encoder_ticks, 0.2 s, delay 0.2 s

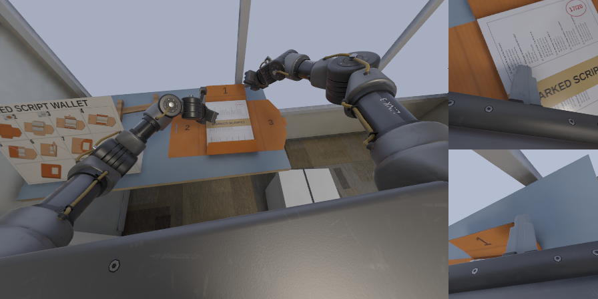R joints 80 23 -109 48 -25 1 -45, 807 -241 61, 62 25 -74, -8 -92 -38, 0. L joints 51 5 -55 69 -46 -46 -113, 658 -42 28, 50 -38 -78, -61 -79 -1, 0. Torso joints 746. Base. Camera 114 -11 626, 50 -8 -86, -16 -99 0
2959,2304,807,2599,1766,2061,1537,0,2628,2103,1419,2835,1530,1527,759,0,746,0,0,2048

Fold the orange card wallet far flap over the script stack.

2979,2404,823,2839,1752,1969,1591,0,2627,2097,1412,2808,1543,1543,746,0,745,0,0,2048
